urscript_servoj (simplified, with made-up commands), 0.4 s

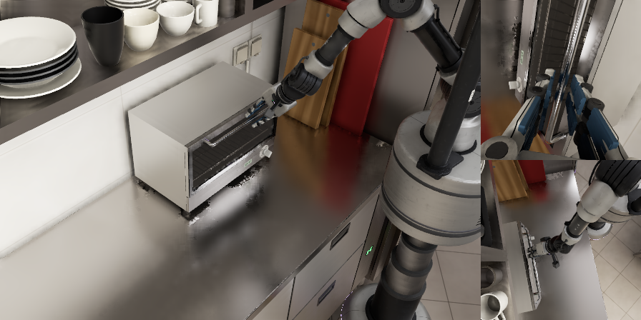R joints -46 37 113 -95 22 36, 491 339 284, 61 10 -79, 78 13 61, 25. Torso joints 337. Camera -501 1293 1259, 57 -51 -64, -64 -77 4
servoj([-0.8005, 0.6455, 1.9717, -1.6547, 0.3787, 0.6200])
rq_move(203)
set_torso([0.337])

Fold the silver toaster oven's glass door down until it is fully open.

servoj([-0.7936, 0.6656, 1.9545, -1.6725, 0.3736, 0.6279])
rq_move(237)
